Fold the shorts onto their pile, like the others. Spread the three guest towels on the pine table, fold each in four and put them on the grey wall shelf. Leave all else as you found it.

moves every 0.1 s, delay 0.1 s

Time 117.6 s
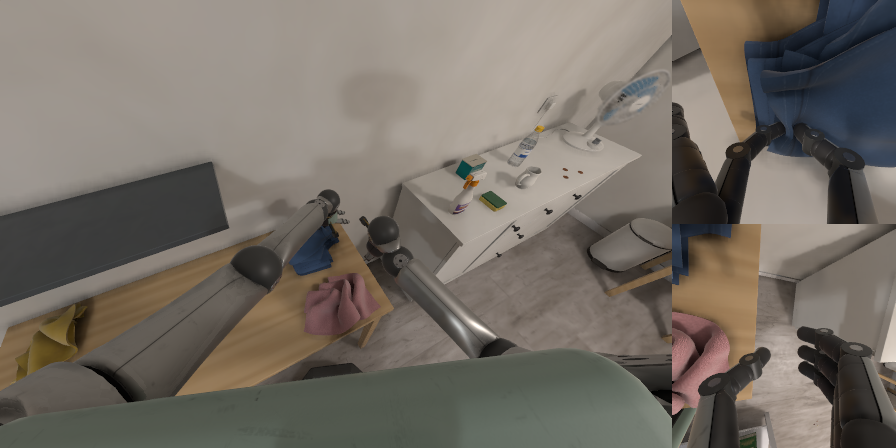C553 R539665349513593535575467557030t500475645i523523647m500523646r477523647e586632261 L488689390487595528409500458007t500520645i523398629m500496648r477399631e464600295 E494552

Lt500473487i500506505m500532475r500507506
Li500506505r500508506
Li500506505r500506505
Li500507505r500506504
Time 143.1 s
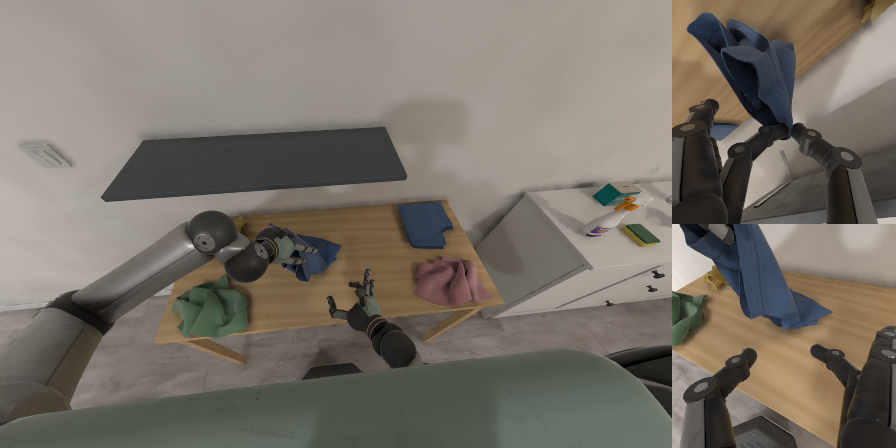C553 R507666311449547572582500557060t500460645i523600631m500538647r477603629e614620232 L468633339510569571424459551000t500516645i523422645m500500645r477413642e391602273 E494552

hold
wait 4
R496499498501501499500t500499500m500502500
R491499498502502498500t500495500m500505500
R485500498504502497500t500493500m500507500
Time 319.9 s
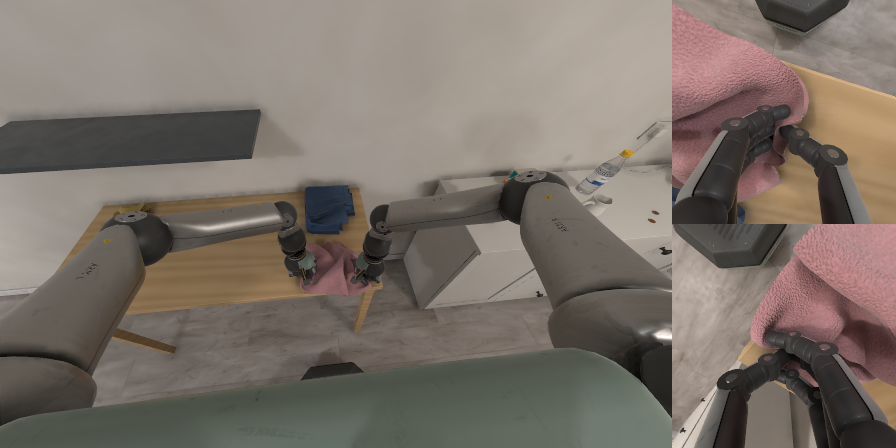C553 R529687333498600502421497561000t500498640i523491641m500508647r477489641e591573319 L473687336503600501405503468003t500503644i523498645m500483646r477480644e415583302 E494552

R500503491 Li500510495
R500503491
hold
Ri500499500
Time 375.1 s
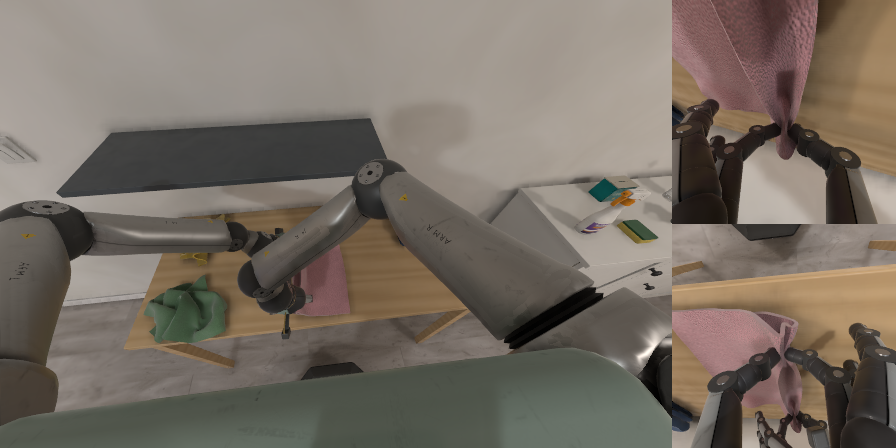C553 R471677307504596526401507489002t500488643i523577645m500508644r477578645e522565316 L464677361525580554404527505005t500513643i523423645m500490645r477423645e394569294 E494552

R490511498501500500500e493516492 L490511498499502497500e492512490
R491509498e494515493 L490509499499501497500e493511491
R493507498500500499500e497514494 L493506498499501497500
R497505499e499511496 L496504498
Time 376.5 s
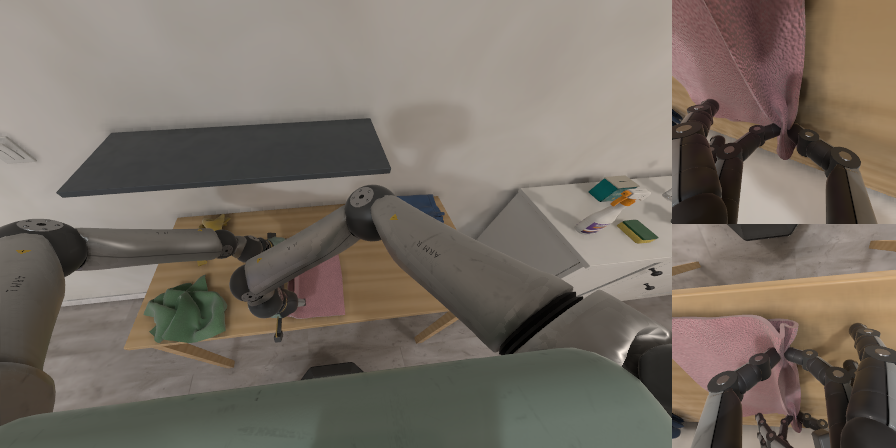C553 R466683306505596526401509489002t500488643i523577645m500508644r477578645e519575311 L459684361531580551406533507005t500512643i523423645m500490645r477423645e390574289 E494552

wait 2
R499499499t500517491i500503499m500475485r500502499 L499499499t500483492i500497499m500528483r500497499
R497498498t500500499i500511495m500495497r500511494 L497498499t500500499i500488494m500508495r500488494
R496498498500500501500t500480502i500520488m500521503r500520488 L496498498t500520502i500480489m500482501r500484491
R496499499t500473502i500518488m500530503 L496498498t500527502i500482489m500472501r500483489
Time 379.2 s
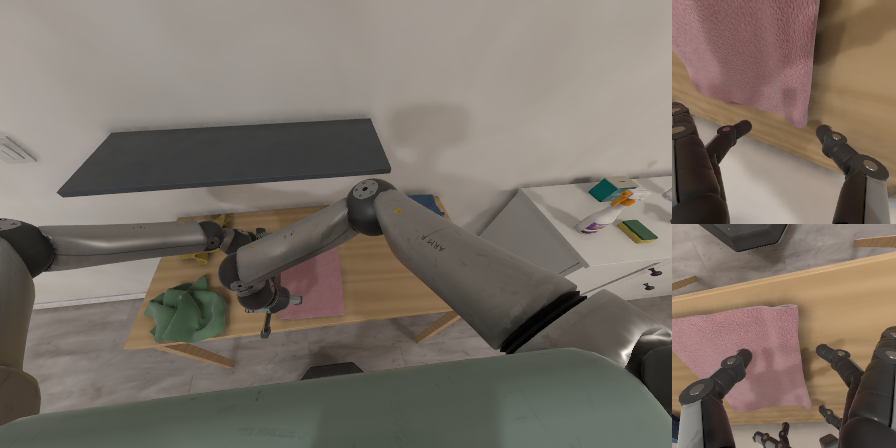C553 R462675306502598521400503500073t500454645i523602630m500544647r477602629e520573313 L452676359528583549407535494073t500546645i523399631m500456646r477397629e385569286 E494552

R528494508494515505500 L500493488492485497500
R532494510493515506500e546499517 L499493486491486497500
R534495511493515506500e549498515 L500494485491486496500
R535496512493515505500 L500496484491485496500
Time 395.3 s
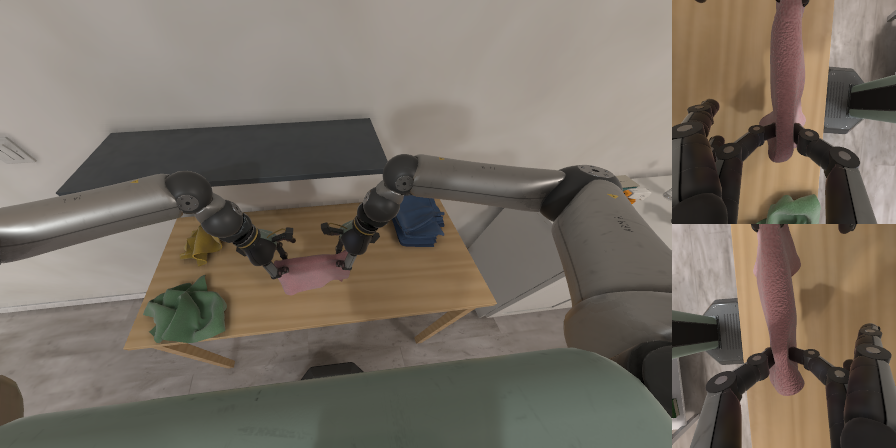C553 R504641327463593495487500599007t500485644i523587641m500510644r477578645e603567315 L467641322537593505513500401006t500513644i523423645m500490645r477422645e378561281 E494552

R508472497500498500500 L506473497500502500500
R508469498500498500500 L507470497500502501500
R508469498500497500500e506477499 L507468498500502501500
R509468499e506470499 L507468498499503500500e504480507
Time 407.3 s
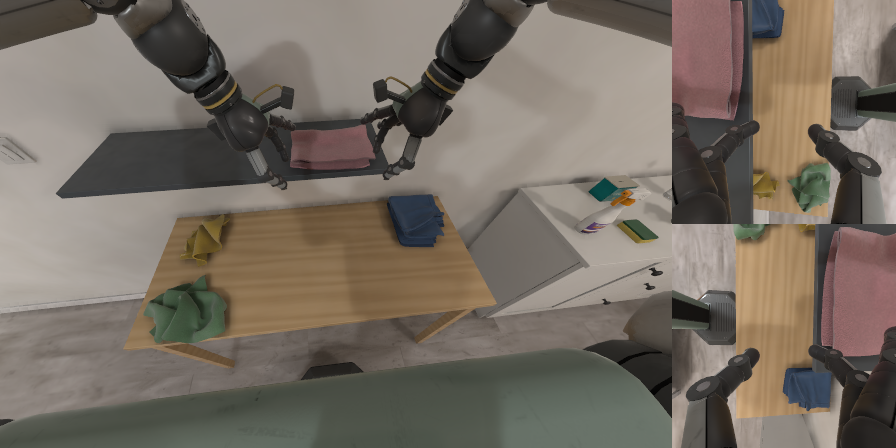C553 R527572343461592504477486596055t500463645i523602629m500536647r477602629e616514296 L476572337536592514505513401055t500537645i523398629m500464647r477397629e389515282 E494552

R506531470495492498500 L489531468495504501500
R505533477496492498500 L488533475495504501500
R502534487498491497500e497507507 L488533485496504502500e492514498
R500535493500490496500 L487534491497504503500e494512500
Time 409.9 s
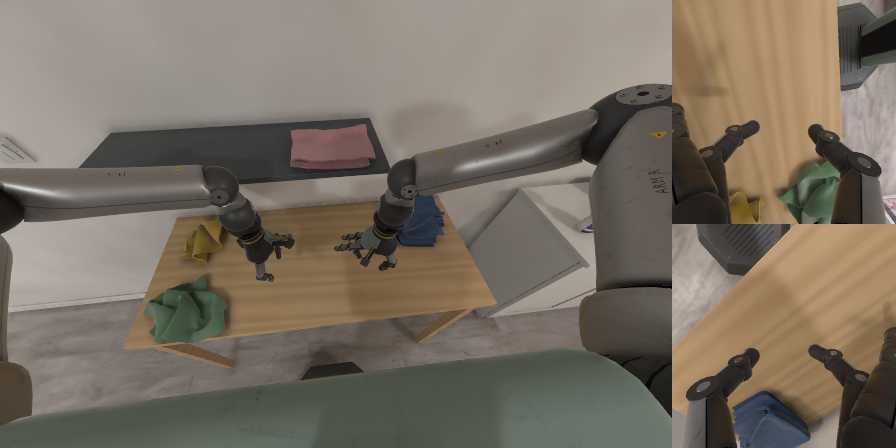C553 R528648328490599499412491547055t500463645i523602629m500536647r477602629e598539318 L457651326514599498487500401055t500537645i523398629m500464647r477397629e389549292 E494552

hold
hold
hold
B500502500
B498508500
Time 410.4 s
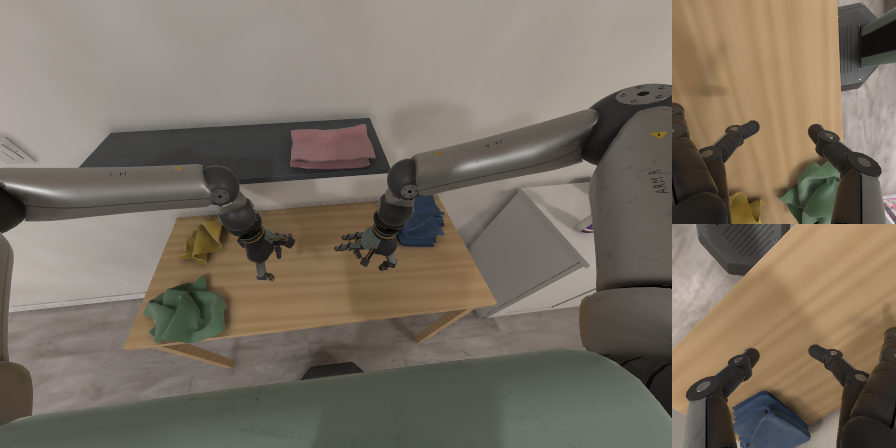C553 R528648328490599499412491547055t500463645i523602629m500536647r477602629e598539318 L457651326514599498487500401055t500537645i523398629m500464647r477397629e389549293 E494552

B495518500
B493527500
B491536500
B488543500
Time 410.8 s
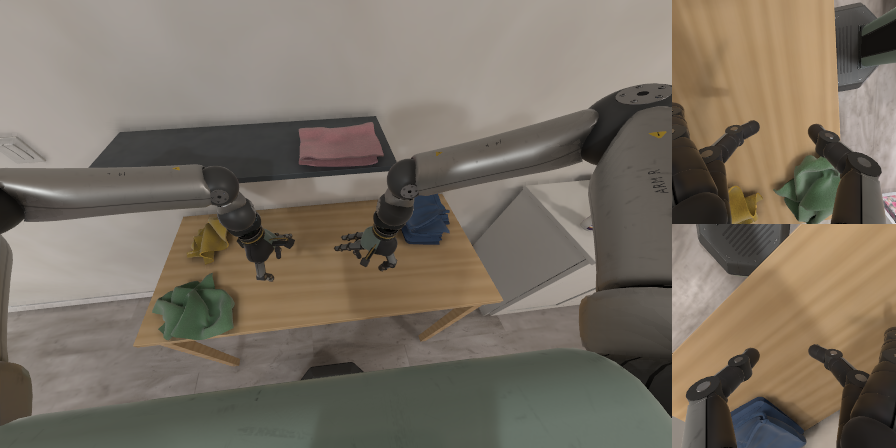C553 R527648328490599499412491547055t500463645i523602629m500536647r477602629e599539318 L456651325513599498487500401055t500537645i523398629m500464647r477397629e389549293 E494552

B486550500
B485555500
R500499499 B484560500
B484563500
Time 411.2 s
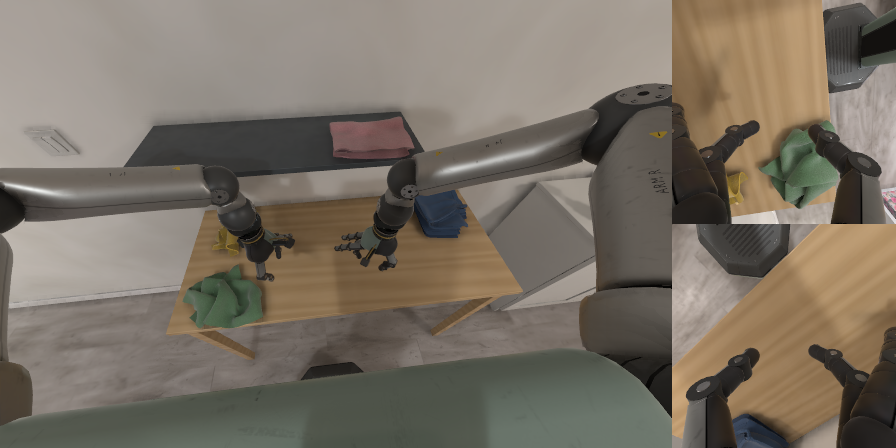C553 R528648328490599499412491547055t500463645i523602629m500536647r477602629e598539317 L457651326514599498487500401055t500537645i523398629m500464647r477397629e388549292 E494552

B483565500
B483565501
B483565501
B483562500
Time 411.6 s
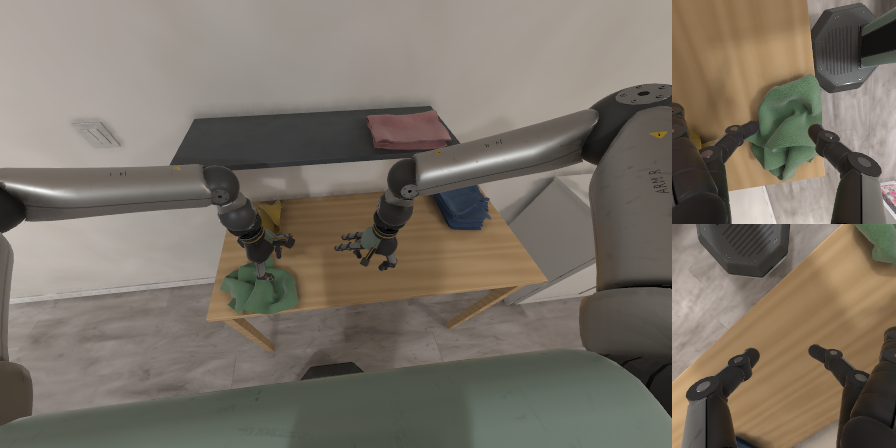C553 R528648328490599499412492547055t500463645i523602629m500536647r477602629e602539319 L457651326514599498487500401055t500537645i523398629m500464647r477397629e393549294 E494552

B484560500
B486554500
B487549500
B488541500
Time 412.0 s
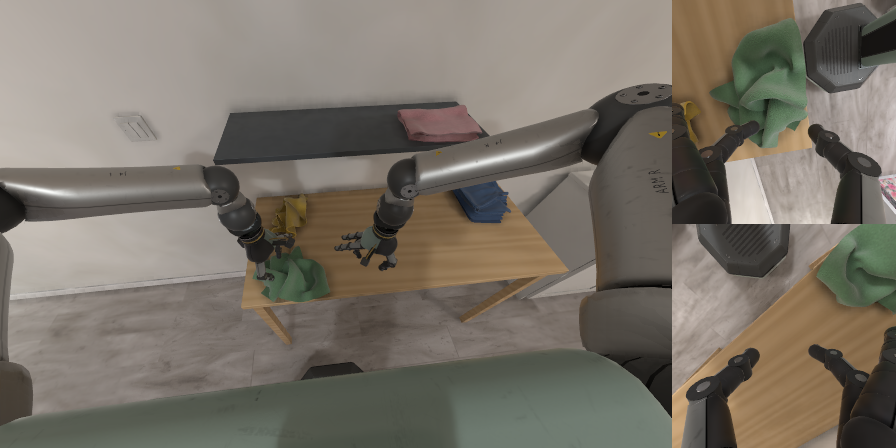C553 R528648329490600499412492547055t500463645i523602629m500536647r477602629e602539319 L458651326514599498487500401055t500537645i523398629m500464647r477397629e392549294 E494552

L503499499 B491534500
B493526500
B496517500
B498507500
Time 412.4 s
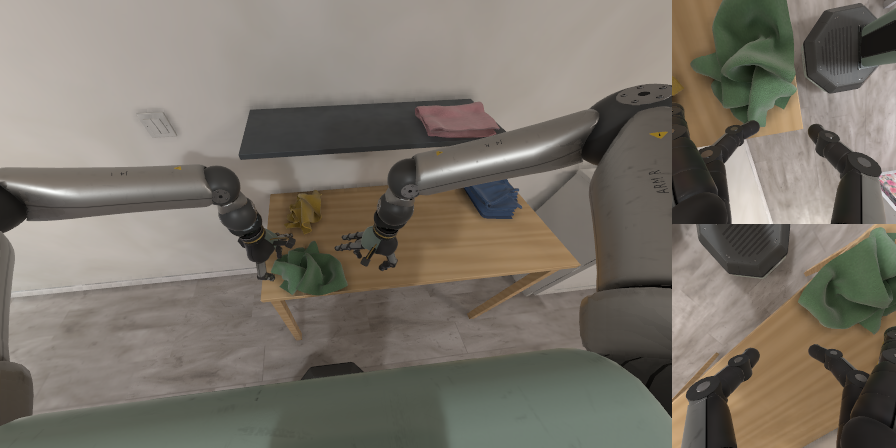C553 R528648329490600499412492547055t500463645i523602629m500536647r477602629e601539318 L458651326514599498487500401055t500537645i523398629m500464647r477397629e391549294 E494552

hold
hold
hold
hold
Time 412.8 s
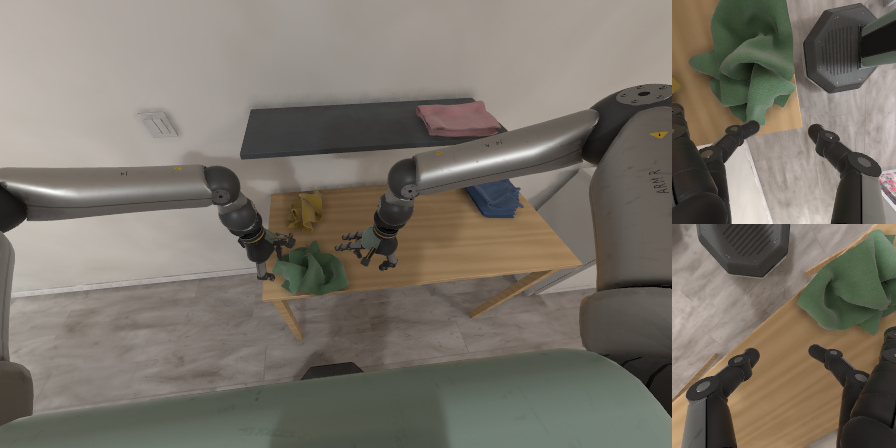C553 R528648328490599499412491547055t500463645i523602629m500536647r477602629e598539317 L457651326514599498487500401055t500537645i523398629m500464647r477397629e389549293 E494552

hold
R499499499
hold
hold
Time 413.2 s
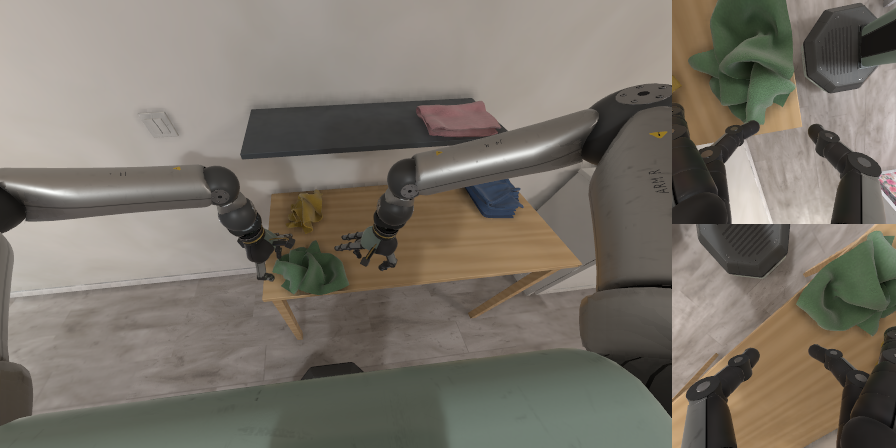C553 R528648329490599499412491547055t500463645i523602629m500536647r477602629e599539318 L458651326514599498487500401055t500537645i523398629m500464647r477397629e389549293 E494552

L500501498502499500500t500499500m500501500
L499503496505499500500t500495500m500505500
L497506495508499501500t500492500m500508500
L496509495510497501500t500495500m500505500
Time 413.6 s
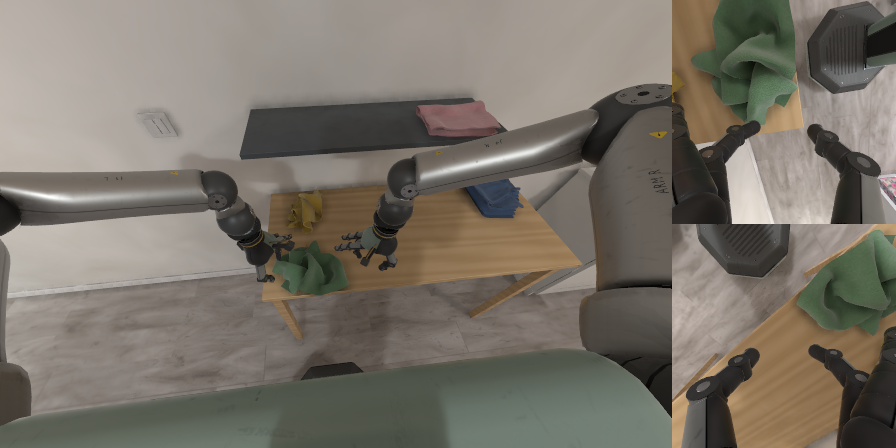C553 R528648328490599499412491547055t500463645i523602629m500536647r477602629e598539317 L457652325513599503488505401051t500535645i523398629m500467647r477397629e388550291 E494552

L497512495512497501500t500495500m500505500
L497513495514497501500t500498500m500502500
L497514495515496500500t500492498i500502502m500512497r500503502
L497515495514496500500t500498500i500499500m500501500r500501500
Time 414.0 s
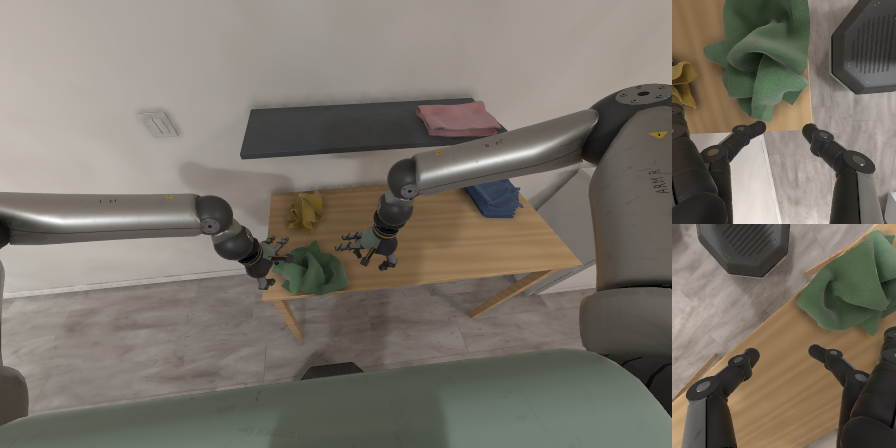C553 R528648329490599499412491547055t500463645i523602629m500536647r477602629e598539318 L455657324511597522493523403040t500530645i523398629m500472647r477397629e384554288 E494552

L497515496514496501500t500496499m500505499
L498516497515497501500t500500501m500498501r500498499e495516493
L499517498515497501500r500499500e494520491
L499516498515497501500r500499500e495523488
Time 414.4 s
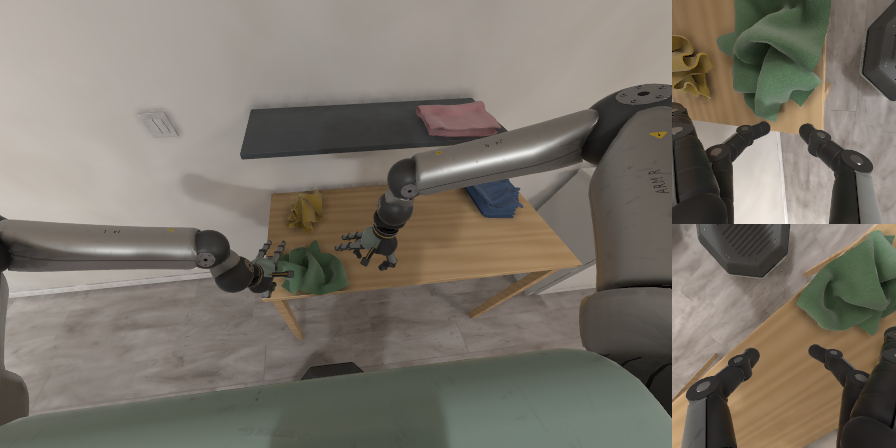C553 R528648329490599499412491547055t500463645i523602629m500536647r477602629e599539318 L454665323508590543497543410033t500527645i523398630m500476646r477397629e381562284 E494552

L499516499514498501500e495520489
L499515501513499501500e497518490
L499515502512499501500e501518494
L499515502511498501500e509514505
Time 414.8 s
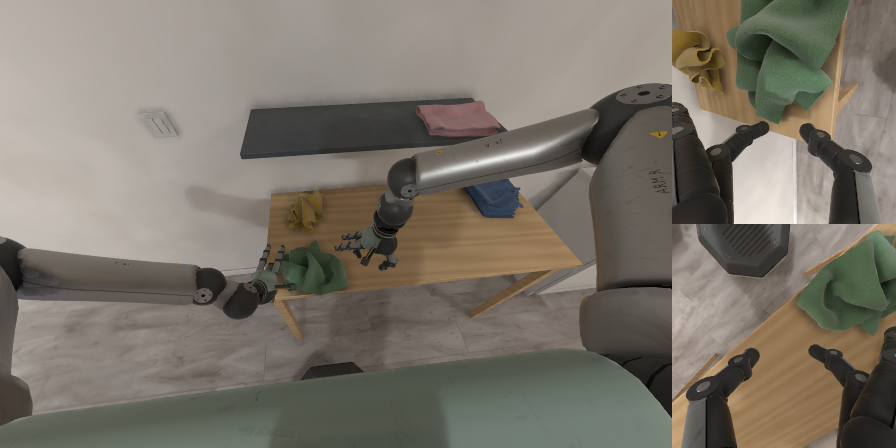C553 R528648329490599499412491547055t500463645i523602629m500536647r477602629e599539318 L453672324504580560499560420034t500527645i523399630m500476646r477397629e379571280 E494552

L499512503510498501500e517510515
L499509503508499501500e518510515
L500505502506500501500e512506510
L501501500
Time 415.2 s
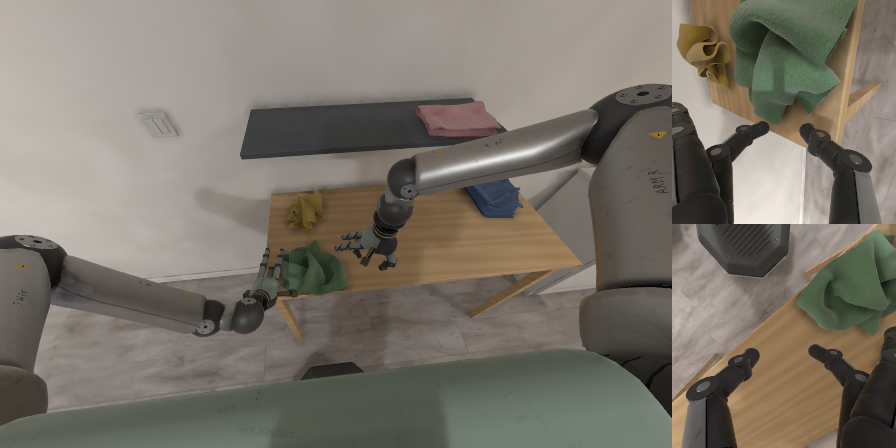C553 R528648329490599499412491547055t500463645i523602629m500536647r477602629e598539318 L452677325501573569499569427034t500527645i523399630m500476646r477398629e384576283 E494552

hold
L500499499
hold
L499499499500501500500t500502499m500497500
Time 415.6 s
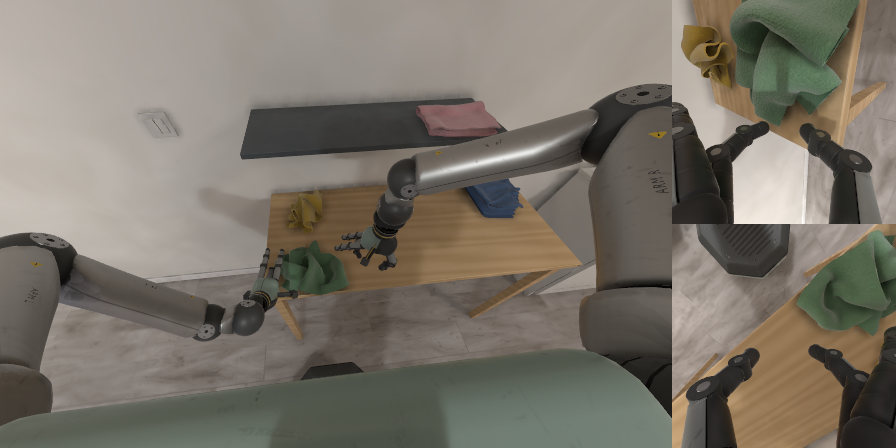C553 R528648329490599499412491547055t500463645i523602629m500536647r477602629e598539318 L452677325501571571499571429034t500527645i523399630m500476646r477398629e386577285 E494552

L497498499500504499500e491497492
L494497500500508499500e484494486
L491497501500511500500t500501500e479493480
L488496502500514500500e476490476
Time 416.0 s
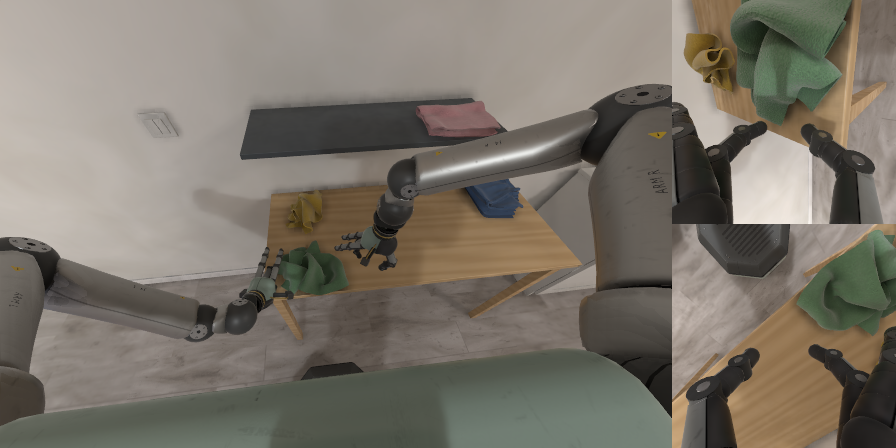C553 R528648329490599499412491547055t500463645i523602629m500536647r477602629e598539318 L450677326507571570493571429038t500529645i523399630m500473646r477398629e383576282 E494552

L487496503500516500500e476488474
L487496505500517499500e478487474
L488497505500518499500e481487476
L490498505500518500500e486490480
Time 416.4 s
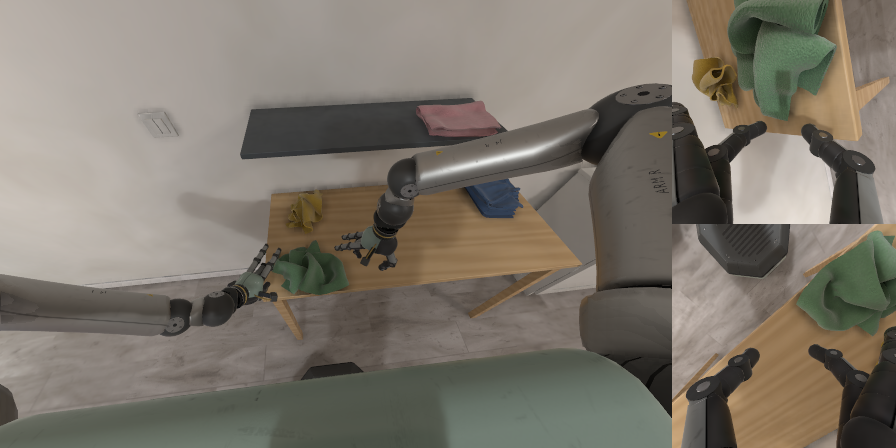C553 R528648329490599499412491547055t500463645i523602629m500536647r477602629e599539318 L445675328524571566476571433039t500529645i523399630m500473646r477398629e373571271 E494552

L491498505500518500500e489492483
L492498506500518499500e492494487
L493498506500518499500e495497491
L495499507500518500500e497498495
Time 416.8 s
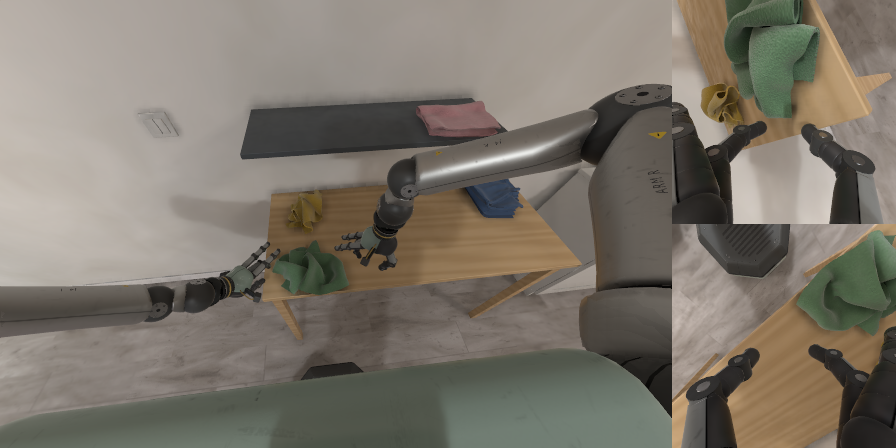C553 R528648329490599499412492547055t500463645i523602629m500536647r477602629e599539318 L441675330541571558459571442039t500529645i523399630m500473646r477398629e368567263 E494552

L496499507500517500500e500499500
L498500507500517500500e503502505
L500502509500518500500e505503509
L501504510499518500500e508506514
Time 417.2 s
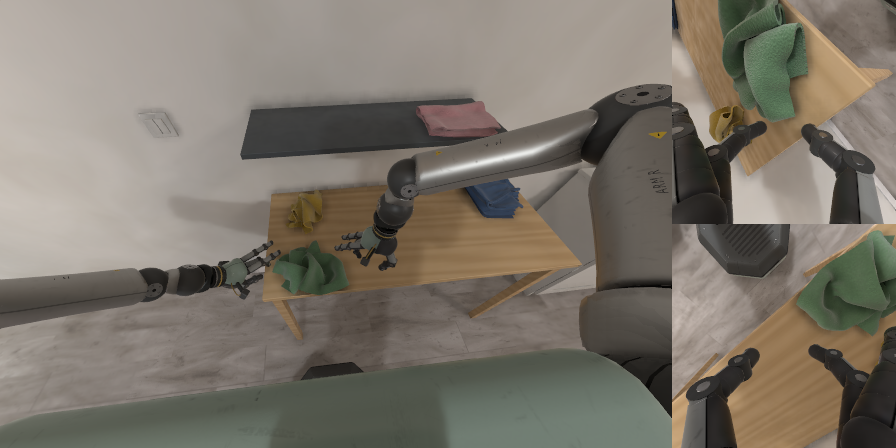C553 R528648329490599499412491547055t500463645i523602629m500536647r477602629e599539318 L440675334555571545445571456039t500529645i523399630m500473646r477398629e367567261 E494552

L501506511499517501500e511505519
L503507511500518501500e514507522
L504508512500518501500e517509524
L504508510499517501500e519509526
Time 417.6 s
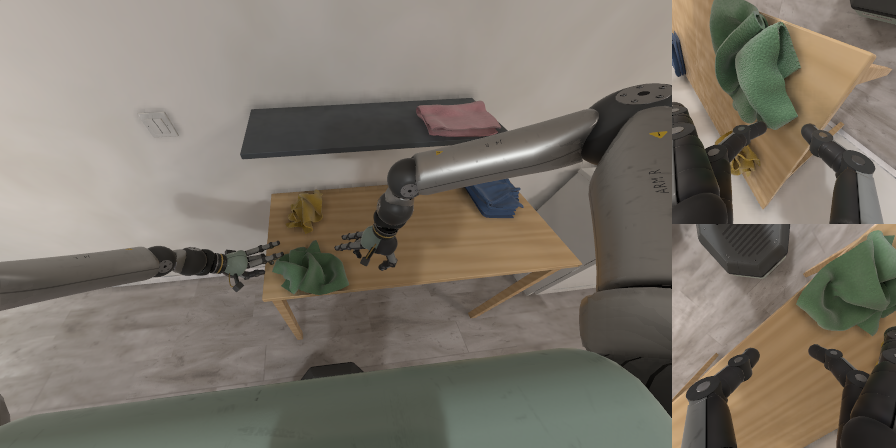C553 R528648329490600499412492547055t500463645i523602629m500536647r477602629e599539318 L441678338563571530435570470039t500529645i523399630m500473646r477398629e371569268 E494552

L505507509500517500500e521506527
L506505506500515500500
L507502503500511501500
L508501501500506501500
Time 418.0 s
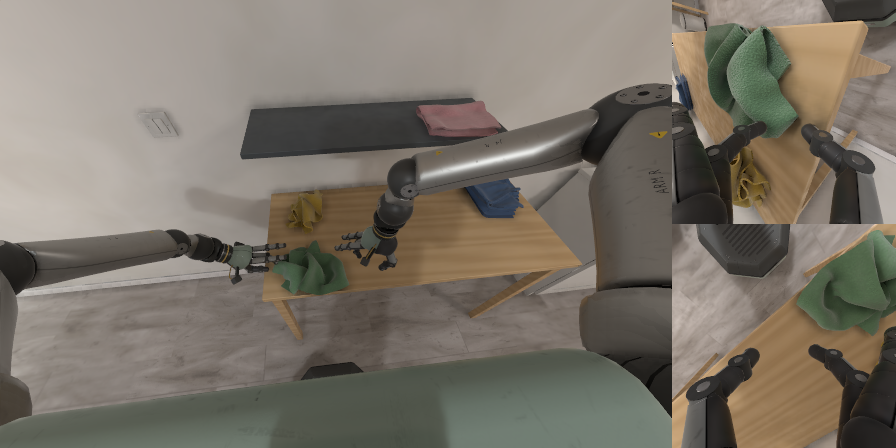C553 R528648329490600499412492547055t500463645i523602629m500536647r477602629e599539318 L443681342569572512429570488039t500529645i523399630m500473646r477398629e379571279 E494552

L510501500
L512501500500501500500
L514501500
L514501501
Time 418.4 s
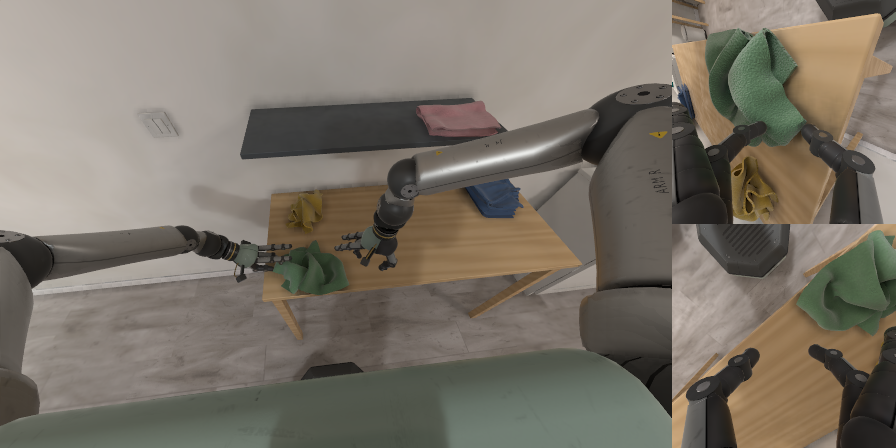C553 R528648329490599499412491547055t500463645i523602629m500536647r477602629e599539318 L448682342569572509429570491039t500529645i523399630m500473646r477398629e382572282 E494552

L514500501
L511499501
L508499500
L505499499
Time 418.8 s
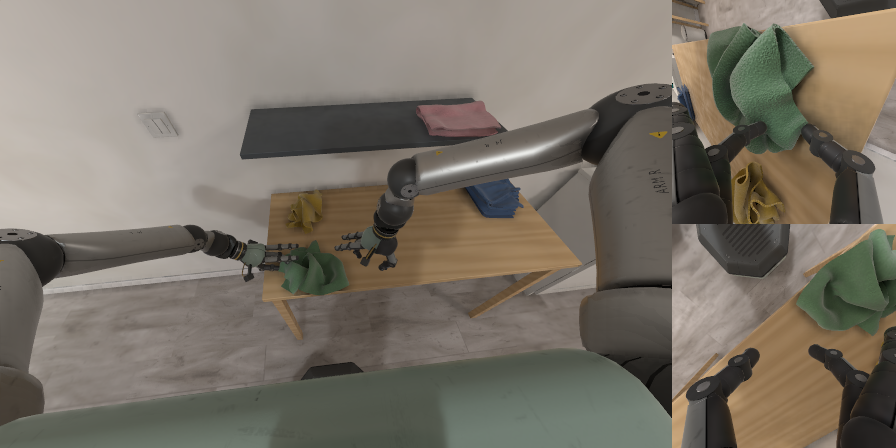C553 R528648329490599499412491547055t500463645i523602629m500536647r477602629e599539318 L453683343569572509429570491039t500529645i523399630m500473646r477398629e384573284 E494552

hold
L501499499
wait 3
Lt500497500m500503500
Lt500495500m500504500
Lm500504500
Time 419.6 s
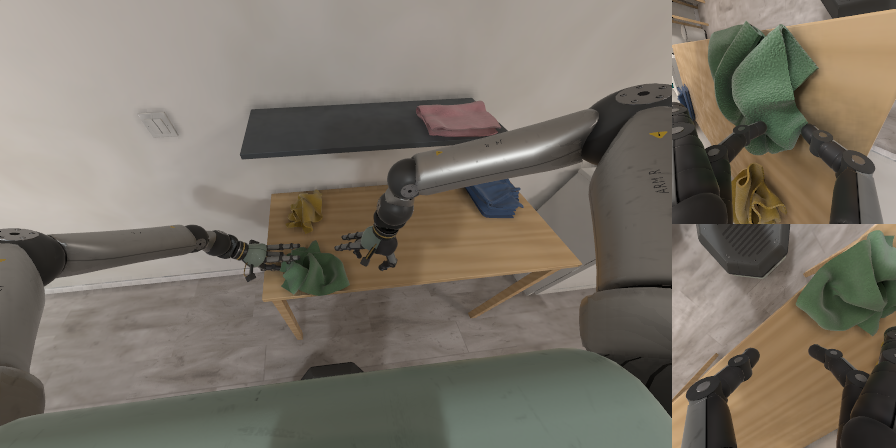C553 R528648329490599499412491547055t500463645i523602629m500536647r477602629e599539318 L454682343569572509429570491038t500529645i523399630m500473646r477398629e385574284 E494552

Lt500495500m500504500
Lt500495500m500504500
Lm500504500
Lt500495500m500504500
